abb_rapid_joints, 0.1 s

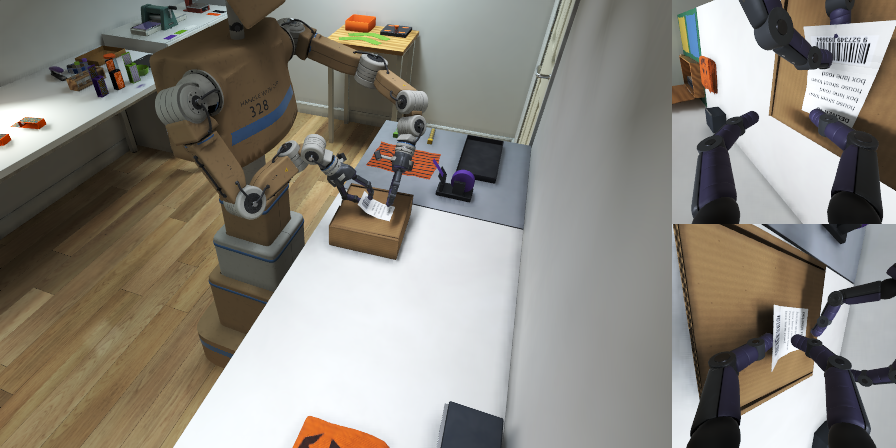R joints 22 0 -69 105 58 -78 3, 402 9 123, 60 27 -75, 77 6 64, 18, tips 0 -18 146, 0 16 147. L joints 75 9 -84 49 -56 21 54, 486 -3 144, -2 -69 -72, -24 70 -67, 60, tips 0 38 146, 0 -38 147. Torso joints 553. Base. Camera 731 -1049 947, -29 71 -64, 93 38 0
T_ROB_R: MoveAbsJ [21.9,-0.4,-68.8,104.5,58.3,-78.1,2.9], vmax, fine, tool0;
T_ROB_R: g_MoveTo 17.6;
T_ROB_R: Set_thumb [0.0,-18.3,145.7];
T_ROB_R: Set_index [0.0,15.9,146.9];
T_ROB_L: MoveAbsJ [74.9,8.7,-83.9,49.0,-55.6,21.0,53.7], vmax, fine, tool0;
T_ROB_L: g_MoveTo 59.6;
T_ROB_L: Set_thumb [0.0,38.3,145.7];
T_ROB_L: Set_index [0.0,-37.8,146.5];
Set_torso [552.8];
Set_base [0.0,0.0,0.0];

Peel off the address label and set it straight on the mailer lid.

T_ROB_R: MoveAbsJ [21.3,-2.1,-65.0,103.6,55.7,-81.2,2.1], vmax, fine, tool0;
T_ROB_R: g_MoveTo 17.7;
T_ROB_R: Set_thumb [0.0,-18.7,146.1];
T_ROB_R: Set_index [0.0,16.0,146.8];
T_ROB_L: MoveAbsJ [74.4,9.0,-83.7,49.8,-55.4,20.4,53.8], vmax, fine, tool0;
T_ROB_L: g_MoveTo 59.7;
T_ROB_L: Set_index [0.0,-37.6,146.7];
